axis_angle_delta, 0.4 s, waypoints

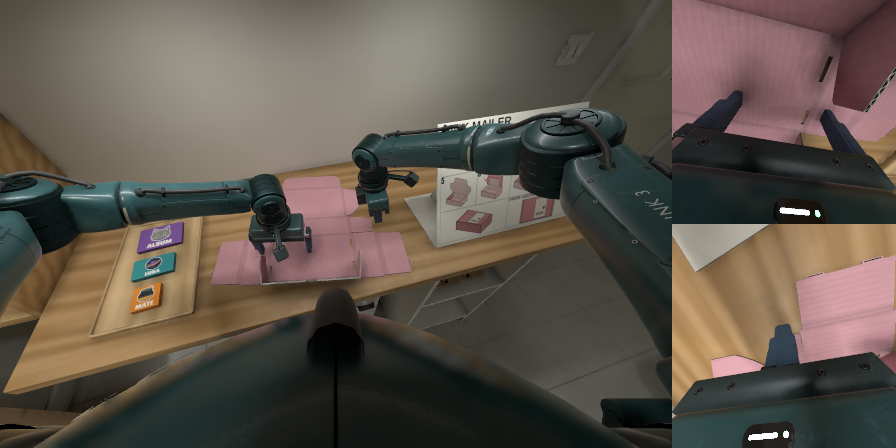R 545 -114 36, 2 -20 -98, -100 -6 -1, 0. L 459 128 16, 12 1 -99, -4 100 0, 109. Base. Head 0 50. Camera 103 0 532, 65 0 -76, 0 -100 0

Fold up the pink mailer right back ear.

right position: 0.2 -0.1 -1.7; rotation: -0.01 -0.01 1.00 0.5
left position: 0.0 0.1 -1.7; rotation: 0.75 0.29 0.60 0.4; gripper: 11.0
base: 0.0 0.0 0.0
head: 0.1 -0.1
